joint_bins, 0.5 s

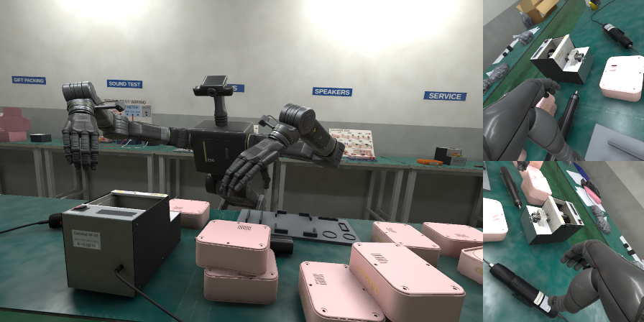R joints 118 29 -76 60 101 -71 -20, 707 -129 171, 7 4 -100, 61 79 8, 62, tips 15 9 125, 21 85 125, 4 85 126, -13 86 121, -27 88 109. L joints 107 58 -66 84 101 -72 -6, 621 286 134, -2 -18 -98, -82 57 -8, 96, tips 15 22 118, 21 -115 119, 4 -116 120, -13 -116 117, -29 -113 96. Torso joints 101. Base. Camera 1165 436 303, -94 -29 -17, -30 95 5

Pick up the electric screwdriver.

110 120 127 95 155 118 133 163 128 128 128 128 128 128 128 128 128 128 128 128 128 128 128 129 128 128 128 128 127 128 255 128 128 128 128 128 128 128 128 128 128 128 128 128 128 128 127 128 128 128
